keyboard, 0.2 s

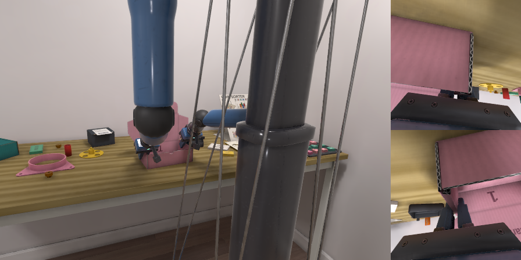R -47 356 1072, -37 73 58, -87 -4 -50, 13. L -226 379 966, -33 72 61, -88 -1 -47, 13. Base. Camera 1194, 1 25 97, 100 -3 0

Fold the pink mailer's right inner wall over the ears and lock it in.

R> x7 L> x13
